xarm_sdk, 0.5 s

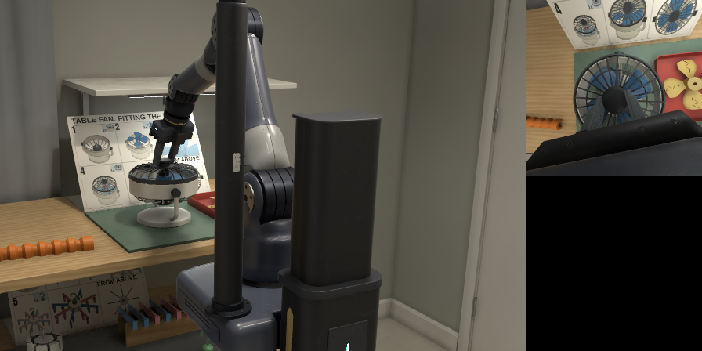R 618 32 1026, 40 11 -91, 27 -96 0, 38. Base. Camera -1064 634 1416, 85 -46 -24, -47 -88 3
arm.set_servo_cartesian([617.7, 32.2, 1025.9, 180.0, -24.6, 15.6])
arm.set_gripper_position(297)
base.move(0.0, 0.0, 0.0)

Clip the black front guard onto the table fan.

arm.set_servo_cartesian([617.2, 32.2, 1026.3, 180.1, -25.0, 15.6])
arm.set_gripper_position(500)
base.move(-0.1, 0.0, 0.0)
